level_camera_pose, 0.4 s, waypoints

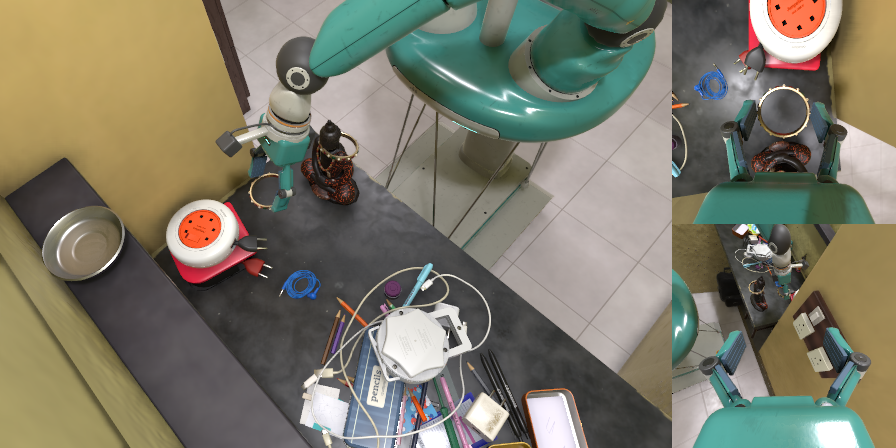R -170 351 785, 11 51 -85, -87 -37 -33, 96. L -152 645 401, -36 90 -23, -54 0 84, 70. Camera 748, -5 89 45, 100 6 0
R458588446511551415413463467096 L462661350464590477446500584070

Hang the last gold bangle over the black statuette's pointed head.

R457588446 L476637358463591485462500593060
